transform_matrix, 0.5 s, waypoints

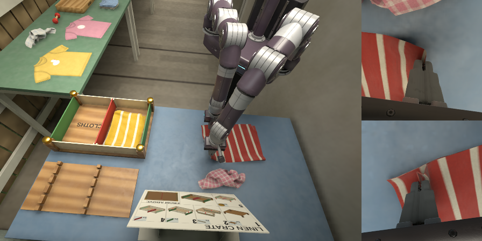R 328 112 835, -4 5 -100, -68 73 6, 3. L 460 224 862, -3 3 -100, 69 -73 -5, 3. Base. Camera 838 328 1644, -42 -37 -83, -73 68 6
right matrix: -0.729 -0.683 -0.039 0.328 -0.684 0.728 0.045 0.112 -0.003 0.059 -0.998 0.835; gripper: 0.003
left matrix: 0.726 0.687 -0.035 0.460 0.688 -0.725 0.033 0.224 -0.002 -0.048 -0.999 0.862; gripper: 0.003
base: 0.000 0.000 0.000

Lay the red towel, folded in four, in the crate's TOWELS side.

right matrix: -0.725 -0.688 -0.041 0.329 -0.689 0.723 0.051 0.115 -0.005 0.065 -0.998 0.820; gripper: 0.000
left matrix: 0.726 0.687 -0.035 0.460 0.688 -0.725 0.034 0.223 -0.003 -0.049 -0.999 0.862; gripper: 0.000
